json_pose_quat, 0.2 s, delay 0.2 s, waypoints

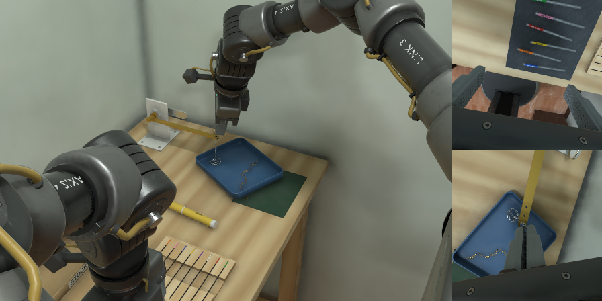R 610 -608 102, 25 -16 -96, 44 -86 26, 3. L 455 -47 153, 0 0 -100, 0 -100 0, 110. Camera 162 268 760, 36 -72 -59, -90 -45 0
{"right": {"position": [0.610, -0.608, 0.102], "rotation": [0.109, 0.958, 0.243, 0.102], "gripper": 0.003}, "left": {"position": [0.455, -0.047, 0.153], "rotation": [0.000, -1.000, 0.000, 0.000], "gripper": 0.110}}

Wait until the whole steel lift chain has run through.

{"right": {"rotation": [0.109, 0.959, 0.240, 0.102], "gripper": 0.018}, "left": {"position": [0.455, -0.046, 0.153]}}
